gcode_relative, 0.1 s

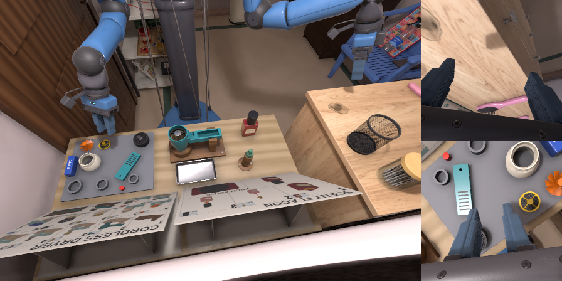R 444 -262 922, 39 -14 -91, -42 -91 -4, 31. L 359 620 1045, 24 35 -90, -79 62 3, 94. Base. Camera 843 52 1461, -51 6 -86, 11 99 1

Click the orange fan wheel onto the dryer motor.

T1 G91 G1 X-3.3 Y-21.6 Z-9.4 A0.0 B0.5 C-2.5 S30.6
